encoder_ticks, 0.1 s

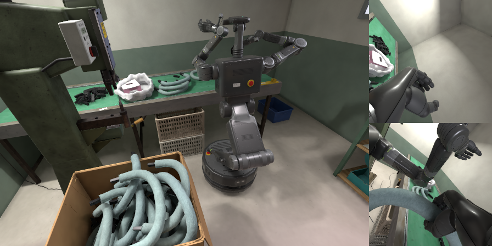R joints 135 70 -93 132 126 -48 -6, 334 -109 1091, 13 33 -94, 32 88 35, 12, tips 15 33 123, 20 60 125, 4 60 124, -12 64 121, -28 65 110. L joints 92 -2 -38 114 -45 -115 115, 483 118 1348, 97 -6 25, -7 -100 0, 31, tips 15 -24 124, 21 -70 126, 4 -70 126, -12 -70 122, -27 -72 109. Torso joints 197. Base. Camera -1124 541 1494, 82 -10 -57, -17 -98 -7
3589,2847,995,3548,3487,1505,1983,12,15,33,123,20,60,125,4,60,124,-12,64,121,-28,65,110,3092,2022,1620,3347,1539,737,3360,31,15,-24,124,21,-70,126,4,-70,126,-12,-70,122,-27,-72,109,197,0,0,2048

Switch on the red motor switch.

3541,2833,1045,3476,3629,1425,1801,0,15,41,121,20,55,123,4,61,124,-12,63,121,-29,63,110,3092,2022,1620,3348,1539,737,3360,31,15,-24,124,21,-70,126,4,-70,126,-12,-70,122,-27,-73,110,197,0,0,2048
